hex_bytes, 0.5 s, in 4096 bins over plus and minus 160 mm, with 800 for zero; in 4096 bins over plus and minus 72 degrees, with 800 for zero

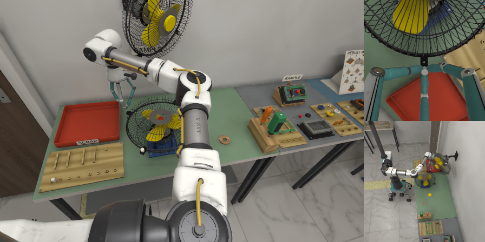R -226 600 666, 7 100 -3, -78 4 -63, 8, tips 0 -10 198, 9 6 199, -9 5 199. Base. Camera 1601, 4 72 69, 100 -6 0

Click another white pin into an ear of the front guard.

8207F4844800800800F62800800800800800800800800800800800800
